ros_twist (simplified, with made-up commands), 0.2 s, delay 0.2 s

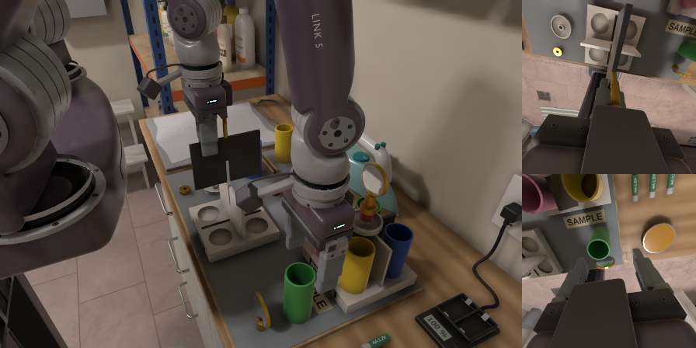R 355 -259 1048, 0 1 -100, 0 -100 -1, 75. L 294 2 1109, -1 1 -100, 0 -100 -1, 5. Base. Camera 152 -543 1439, 34 74 -58, 91 -42 -1

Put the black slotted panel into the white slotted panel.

right_twist: {linear: {x: -0.002, y: 0.000, z: 0.001}, angular: {x: 0.00, y: 0.00, z: 0.00}}
right_gripper: {position: 0.075}
left_twist: {linear: {x: 0.009, y: 0.006, z: -0.039}, angular: {x: -0.03, y: -0.02, z: 0.00}}
left_gripper: {position: 0.000}
cmd_vel: {linear: {x: 0.000, y: 0.000}, angular: {z: 0.00}}
